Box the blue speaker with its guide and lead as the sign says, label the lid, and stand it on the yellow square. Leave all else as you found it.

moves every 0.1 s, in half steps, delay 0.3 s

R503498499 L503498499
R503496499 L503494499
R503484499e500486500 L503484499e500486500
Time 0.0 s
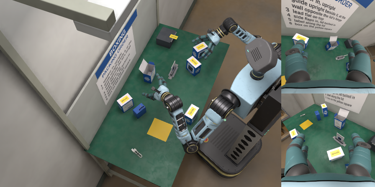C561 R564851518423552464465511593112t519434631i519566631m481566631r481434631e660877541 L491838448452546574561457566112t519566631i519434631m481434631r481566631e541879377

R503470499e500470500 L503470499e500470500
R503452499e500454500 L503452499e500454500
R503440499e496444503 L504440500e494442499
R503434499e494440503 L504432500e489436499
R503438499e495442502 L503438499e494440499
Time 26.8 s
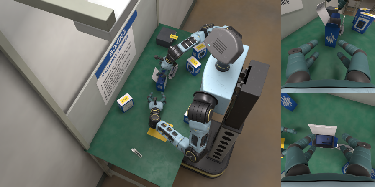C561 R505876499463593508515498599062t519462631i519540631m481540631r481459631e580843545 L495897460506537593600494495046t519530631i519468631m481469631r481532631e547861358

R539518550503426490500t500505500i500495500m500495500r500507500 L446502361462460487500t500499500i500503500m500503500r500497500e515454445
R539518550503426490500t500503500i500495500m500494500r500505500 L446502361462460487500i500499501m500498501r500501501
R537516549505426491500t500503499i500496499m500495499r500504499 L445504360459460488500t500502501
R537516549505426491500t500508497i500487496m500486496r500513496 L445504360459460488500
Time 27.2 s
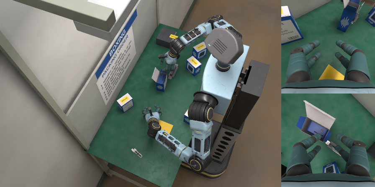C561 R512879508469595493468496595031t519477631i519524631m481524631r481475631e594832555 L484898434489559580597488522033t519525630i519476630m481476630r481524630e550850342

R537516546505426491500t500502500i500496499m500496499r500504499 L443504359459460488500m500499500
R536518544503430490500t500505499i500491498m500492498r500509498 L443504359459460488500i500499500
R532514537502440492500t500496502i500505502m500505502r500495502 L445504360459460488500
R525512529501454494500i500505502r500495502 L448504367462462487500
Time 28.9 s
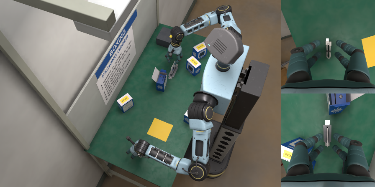C561 R524885523491597480409500542024t519480631i519520631m481520631r481480631e601823559 L461902377473593526568500573034t519525631i519475631m481475631r481524631e545840333

L498542504
L499528502
hold
hold
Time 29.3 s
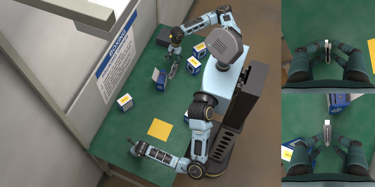C561 R524885523491597480409500542024t519480631i519520631m481520631r481480631e601823559 L460910379473593526568500573021t519520630i519483629m481483629r481516629e544843335

L503502499
hold
Lm500498501r500503501
Lt500495500i500505500m500504501r500496501
Lm500504500r500496500
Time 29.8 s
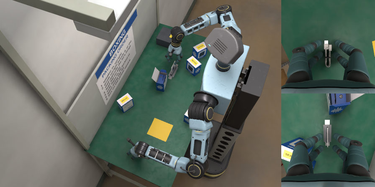C561 R525885523491597480409500542024t519480631i519520631m481520631r481480631e601823559 L460913379472593526568500573030t519523631i519477631m481478631r481522631e544844336

Lt500495500i500505500m500505500r500495500
Lt500495500i500505500m500506500r500494500
Lt500495500i500505500
Lt500495500i500505500m500505500r500494500
Lt500495500i500505500m500506500r500494500
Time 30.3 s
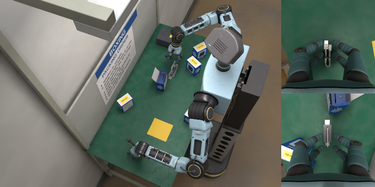C561 R525885523491597480409500542024t519480631i519520631m481520631r481480631e601823559 L460912379473593525568500573021t519518631i519481631m481480631r481520631e544843336

Lt500495500i500505500m500506500r500493500
Lt500494500i500505500m500501500r500498499
Lt500494500i500505500m500500499
Li500505500
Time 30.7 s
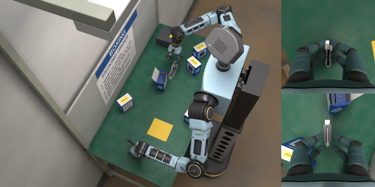C561 R525885523491597480409500542024t519480631i519520631m481520631r481480631e601823559 L460912379473593526568500573009t519512631i519487631m481485632r481518632e544843336

Li500505500
Lt500497498i500504498m500507498r500493498
Li500504497r500492498
hold
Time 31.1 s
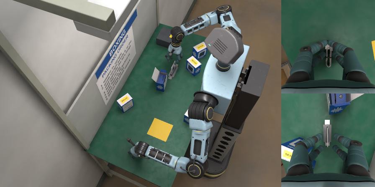C561 R525885523491597480409500542024t519480631i519520631m481520631r481480631e601823559 L460912379473593526568500573000t519506632i519492632m481486631r481518631e544843336

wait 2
L504480500
L507460508499504502500
L524444535498516504500r500493498e505478482
L543446568498528504500e504478484
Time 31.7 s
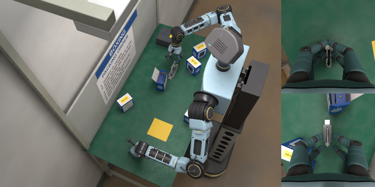C561 R525885523491597480409500542024t519480631i519520631m481520631r481480631e601823559 L460912379473593526568500573000t519505631i519492630m481487631r481518631e544844336

L561450595499538506500e502484488
L569454609499544506500
L571454614499548506500
L569454618499548506500t500498499
